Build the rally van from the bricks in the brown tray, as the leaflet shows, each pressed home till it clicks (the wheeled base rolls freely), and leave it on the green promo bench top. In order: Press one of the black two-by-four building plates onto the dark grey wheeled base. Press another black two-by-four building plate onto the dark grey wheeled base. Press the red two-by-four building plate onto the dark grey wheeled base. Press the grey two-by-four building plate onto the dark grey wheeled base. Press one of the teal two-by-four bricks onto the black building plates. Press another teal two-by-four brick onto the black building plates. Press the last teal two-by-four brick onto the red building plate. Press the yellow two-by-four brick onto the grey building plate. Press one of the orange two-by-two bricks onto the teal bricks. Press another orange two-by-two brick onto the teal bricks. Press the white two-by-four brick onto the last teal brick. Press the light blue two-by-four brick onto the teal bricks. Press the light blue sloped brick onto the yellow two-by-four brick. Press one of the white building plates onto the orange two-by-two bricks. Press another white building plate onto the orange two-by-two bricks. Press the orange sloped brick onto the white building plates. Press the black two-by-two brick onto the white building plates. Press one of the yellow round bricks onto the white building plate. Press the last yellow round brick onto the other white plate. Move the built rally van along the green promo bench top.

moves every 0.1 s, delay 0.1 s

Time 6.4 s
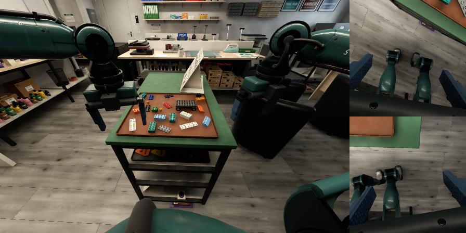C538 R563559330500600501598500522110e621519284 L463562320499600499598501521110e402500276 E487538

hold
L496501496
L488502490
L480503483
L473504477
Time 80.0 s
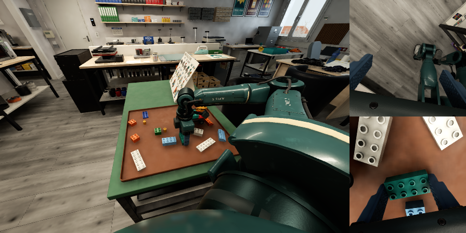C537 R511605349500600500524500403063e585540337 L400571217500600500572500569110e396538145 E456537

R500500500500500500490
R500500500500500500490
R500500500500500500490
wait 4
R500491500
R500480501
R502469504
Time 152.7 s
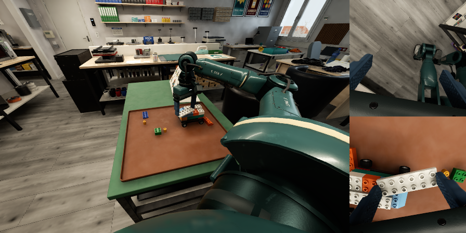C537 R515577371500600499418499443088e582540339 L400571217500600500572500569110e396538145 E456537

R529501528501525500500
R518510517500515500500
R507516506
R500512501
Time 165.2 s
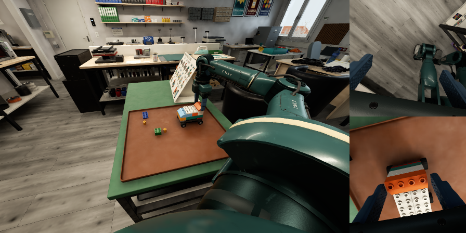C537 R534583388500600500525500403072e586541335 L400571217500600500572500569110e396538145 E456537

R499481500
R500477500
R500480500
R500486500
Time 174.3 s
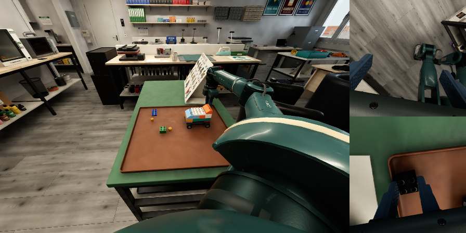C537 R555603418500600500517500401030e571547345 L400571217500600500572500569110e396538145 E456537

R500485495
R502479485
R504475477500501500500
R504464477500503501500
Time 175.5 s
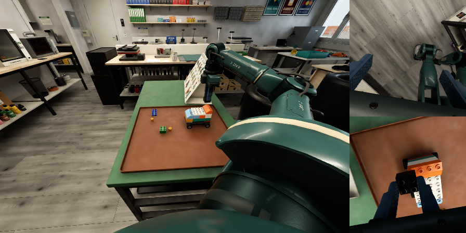C537 R542573388501600501509500400030e589540334 L400571217500600500572500569110e396538145 E456537

R484505482
R492504491
hold
hold
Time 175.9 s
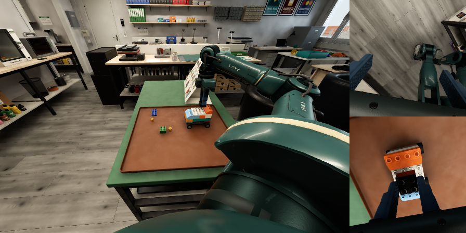C537 R536574381500600500508500400030e590540333 L400571217500600500572500569110e396538145 E456537

hold
R498504501
R497507501
R498510500501501499500
R499512500
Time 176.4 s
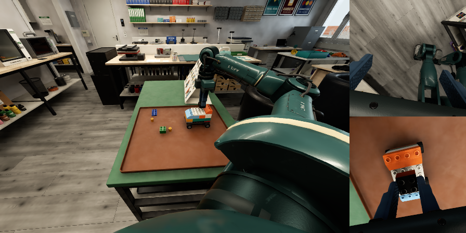C537 R535576381500600500508500400030e590540333 L400571217500600500572500569110e396538145 E456537

R501510500500500500500
R501507500
R501506500
R501506500
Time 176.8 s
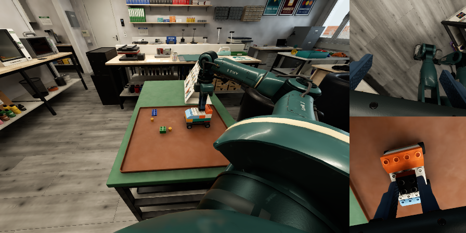C537 R535580381501600500508500400030e590540332 L400571217500600500572500569110e396538145 E456537

R501507500
R500509500
R500512500
R500514500
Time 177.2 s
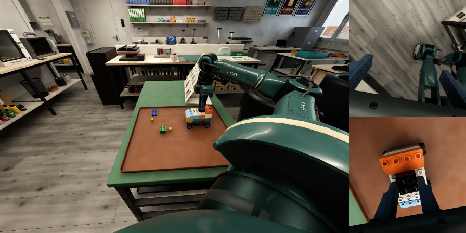C537 R535581381501600501508501400030e591540332 L400571218500600500572500569110e397538146 E456537

R501515500
hold
hold
R501508500
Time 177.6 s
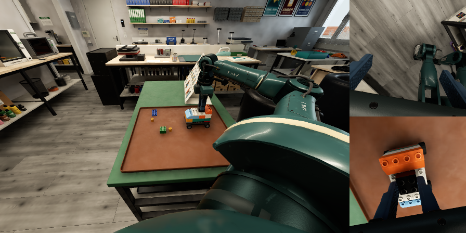C537 R535581382500600502508502400030e591540332 L400571218500600501572499569110e397538146 E456537

R501503500
R501500500
R500498500
R500497500
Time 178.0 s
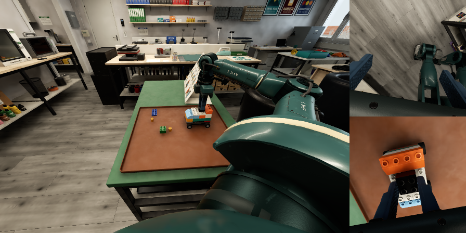C537 R535581381501600500508500400030e591540332 L400571217500600500572500569110e396538145 E456537

hold
hold
hold
R501499500
hold
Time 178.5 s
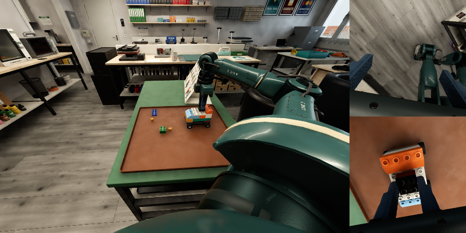C537 R535580381501600500508500400030e590540332 L400571217500600500572500569110e396538145 E456537

R501500500
R501502500
R500503500
R500504499
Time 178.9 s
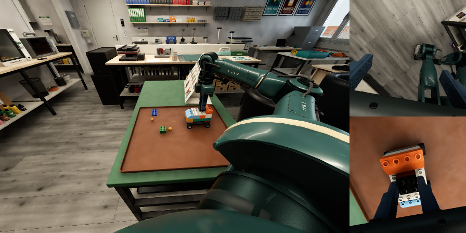C537 R536581381501600500508500400030e591540332 L400571217500600500572500569110e396538145 E456537

R500506499
R500508500
R500511500499500500500
R501514500
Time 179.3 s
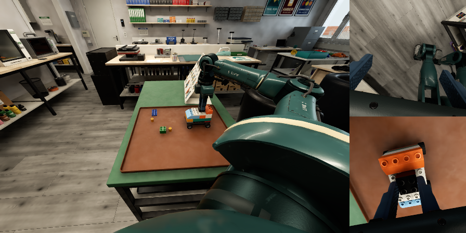C537 R536581381500600501508501400030e591540332 L400571218500600500572500569110e397538146 E456537

hold
hold
hold
hold
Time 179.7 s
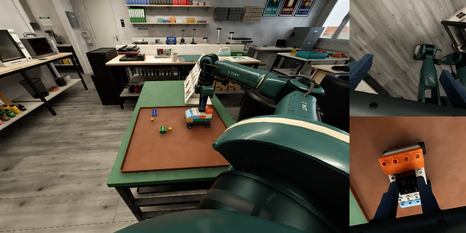C537 R536581381500600501508501400030e591540332 L400571218500600501572500569110e397538146 E456537

R501508500
R501503500
R500500500
R500498500500500500500
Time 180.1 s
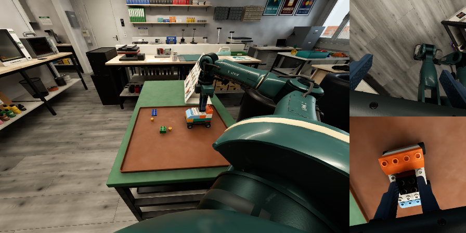C537 R536581381500600500508500400030e591540331 L400571217500600500572500569110e396538145 E456537

R500497500
R500498500
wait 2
R501499500
hold
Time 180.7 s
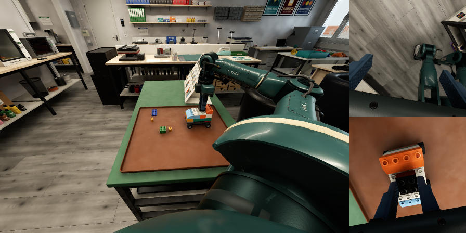C537 R536580381500600500508500400030e591540332 L400571217500600500572500569110e396538145 E456537

R501500500
R501502500
R501503500
R500504500
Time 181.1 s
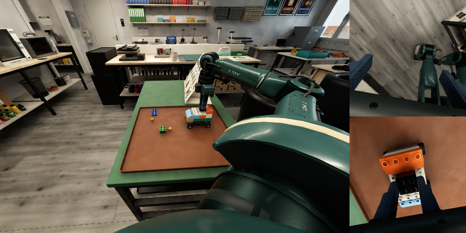C537 R536580381500600500508500400030e591540331 L400571217500600500572500569110e396538145 E456537

R500506500
R500508500
R500510500499500500500
R501512500
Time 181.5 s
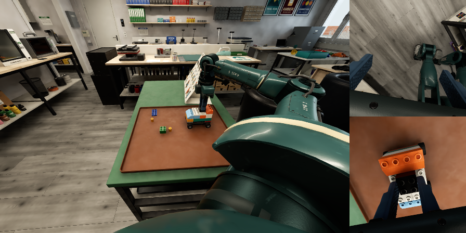C537 R536582381500600501508501400030e592540331 L400571218500600500572500569110e397538145 E456537

R501511500
hold
hold
hold
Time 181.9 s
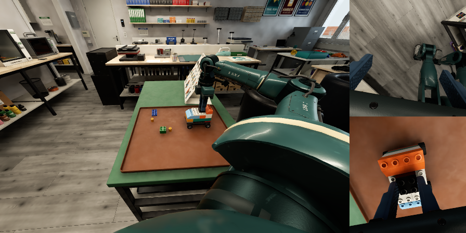C537 R536582381499600501508501400030e592540331 L400571218500600501572500569110e397538146 E456537

R501506500
R501501500499500499510
hold
R501500500
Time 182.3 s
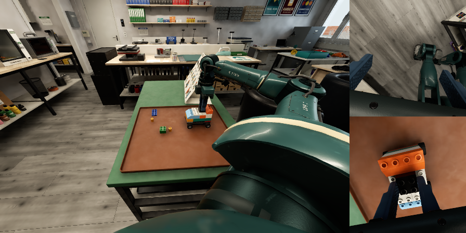C537 R536582381499600500508500400034e592540331 L400571217500600500572500569110e396538145 E456537

hold
R500498500
R500489500
R497481499500500500486
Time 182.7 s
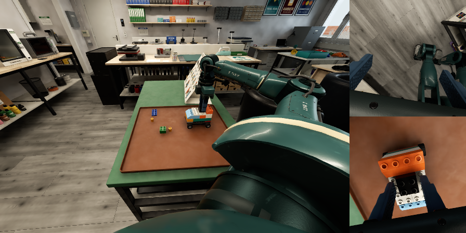C537 R536582381500600500508500400040e592540331 L400571217500600500572500569110e396538145 E456537

R484482494
R469491488
R457506484
R451519481e478505517
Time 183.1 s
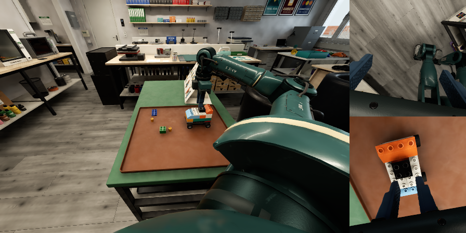C537 R530576378500600500508500400026e588540334 L400571217500600500572500569110e396538145 E456537

R448526480e475505518
R448526480
R450525480
R456523482
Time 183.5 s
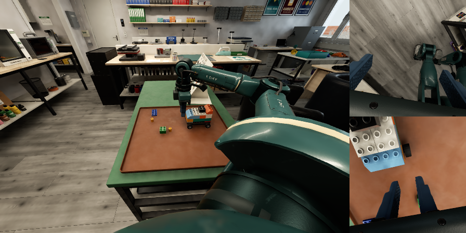C537 R508585370500600500508500400026e576543342 L400571217500600500572500569110e396538145 E456537

R472522489
R487519495
R497512498
hold
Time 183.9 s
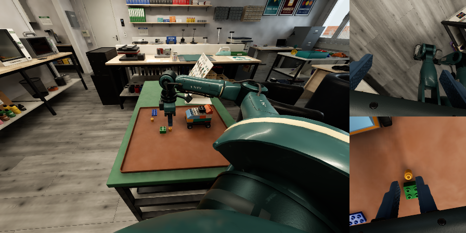C537 R495595365500600500508500400026e567548346 L400571217500600500572500569110e397538145 E456537

hold
hold
R500509501
R499519501
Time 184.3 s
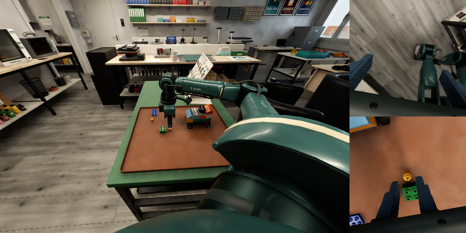C537 R494596364500600500508500400026e567548346 L400571217500600500572500569110e396538145 E456537

R500522500500499500500
R500519500
R500511500
R500504500
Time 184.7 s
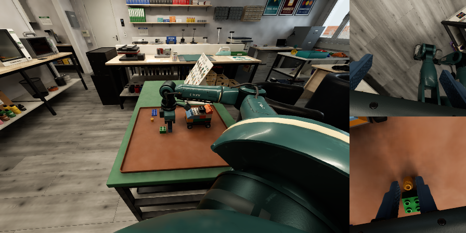C537 R494605365500600500508500400026e567550346 L400571217500600500572500569110e396538145 E456537

hold
R500500500500500500474
hold
hold
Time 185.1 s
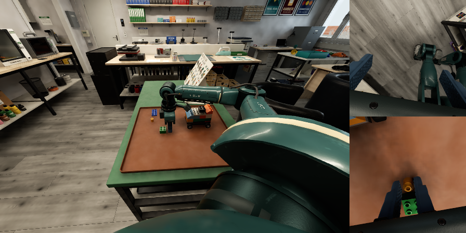C537 R494605365500600500508500400017e567550346 L400571217500600500572500569110e396538145 E456537

hold
hold
hold
R500490500
R500479500
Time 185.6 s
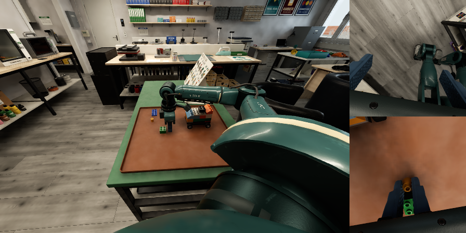C537 R494605365500600500508500400014e567550346 L400571217500600500572500569110e397538145 E456537

R502466501
R505459504
R518461513
R532469522
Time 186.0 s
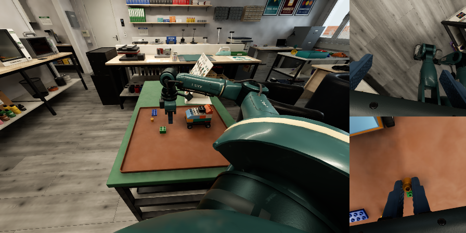C537 R496589366500600500509500400014e568547346 L400571217500600500572500569110e397538145 E456537

R541480528
R545487531
R543492530
R539494527
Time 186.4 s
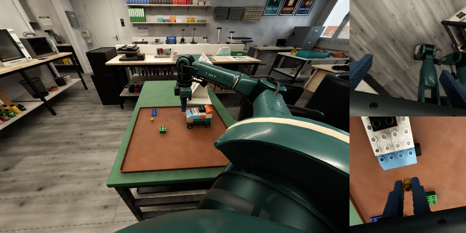C537 R514581378500600500509500400014e577543342 L400571217500600500572500569110e396538145 E456537

R530495521
R520496514
R509498507
hold
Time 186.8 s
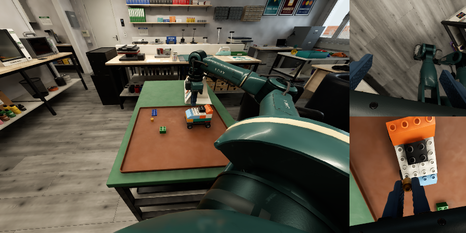C537 R525579386500600500509500400014e581542339 L400571217500600500572500569110e396538145 E456537

hold
hold
R500504499
R500508499
R500509500
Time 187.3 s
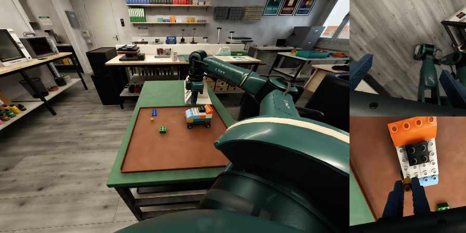C537 R525580386500600500509500400014e582542339 L400571217500600500572500569110e397538145 E456537

R500507500
R500505500
R500505500
R500506500
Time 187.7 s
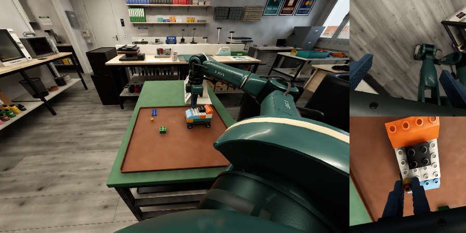C537 R525583386500600500509500400014e582543339 L400571217500600500572500569110e397538145 E456537

R500507500
R500508500
R500508500
R500509500499500499500
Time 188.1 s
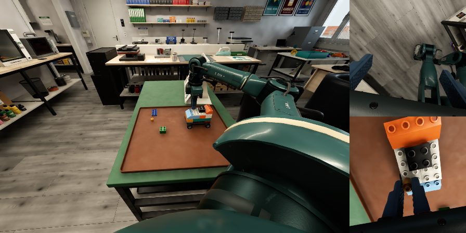C537 R525584386500600500509500400014e582543339 L400571218500600500572500569110e397538145 E456537

hold
hold
hold
R501505500
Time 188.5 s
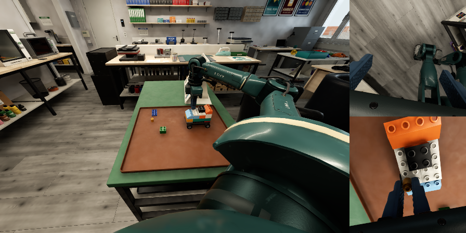C537 R525584386500600500508500400014e582543339 L400571218500600500572500569110e397538145 E456537

R501501500500500499510
hold
hold
hold
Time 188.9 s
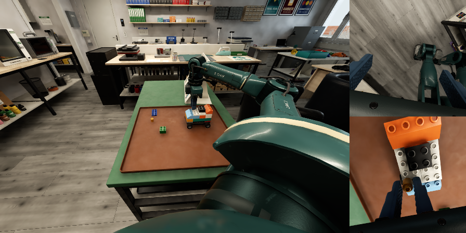C537 R525585386501600500508500400024e582543338 L400571217500600500572500569110e396538145 E456537

R500497500
R500489500
R497480500
R483479500
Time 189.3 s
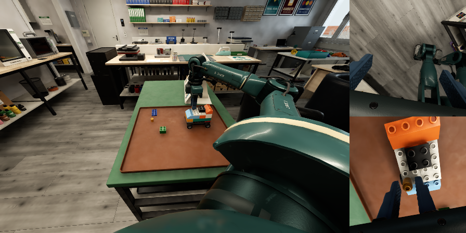C537 R525583386501600500508500400024e582543339 L400571217500600500572500569110e396538145 E456537

R466484499e475498515
R452497499e467499518
R444510499
R441516498
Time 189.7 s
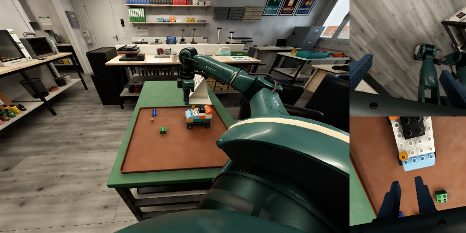C537 R512577386501600500508500400024e572542344 L400572217500600500572500569110e396538145 E456537

R440516498500500501500
R440516498
R441517498
R446519498501500500500
